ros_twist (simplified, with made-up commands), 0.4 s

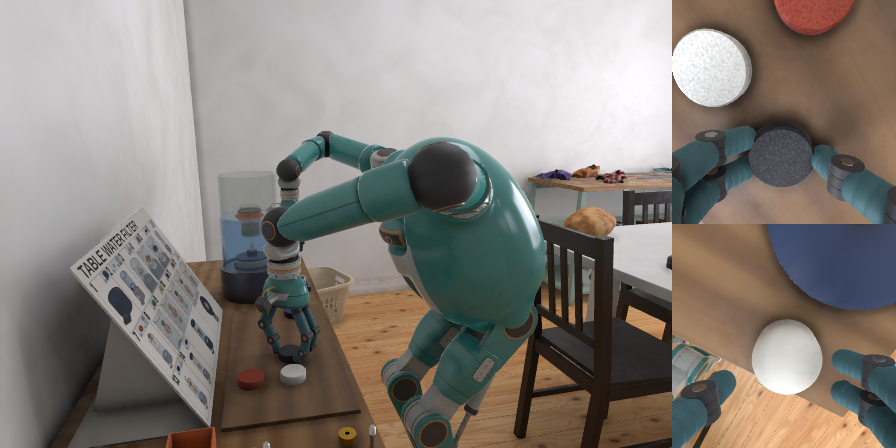R 393 -276 64, 0 0 -100, 53 -85 0, 63, tips 0 -41 146, 12 39 147, -12 39 147. L 461 314 27, -1 1 -100, 77 -64 -1, 35, tips 0 26 145, 12 -26 147, -12 -27 147. Base. Camera 515 1054 438, -19 -95 -23, -98 20 -2

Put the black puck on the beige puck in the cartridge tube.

right_twist: {linear: {x: 0.000, y: 0.000, z: 0.000}, angular: {x: 0.00, y: 0.00, z: 0.00}}
right_gripper: {position: 0.063}
right_thumb: {thumb_x: 0.000, thumb_y: 0.000, thumb_z: 0.000}
right_index: {index_x: 0.000, index_y: 0.000, index_z: 0.000}
right_middle: {middle_x: 0.000, middle_y: 0.000, middle_z: 0.000}
left_twist: {linear: {x: 0.002, y: -0.006, z: 0.015}, angular: {x: 0.00, y: -0.02, z: -0.01}}
left_gripper: {position: 0.020}
left_thumb: {thumb_x: 0.000, thumb_y: -0.003, thumb_z: -0.001}
left_index: {index_x: 0.000, index_y: 0.005, index_z: -0.003}
left_middle: {middle_x: 0.000, middle_y: 0.005, middle_z: -0.001}
cmd_vel: {linear: {x: 0.000, y: 0.000}, angular: {z: 0.000}}
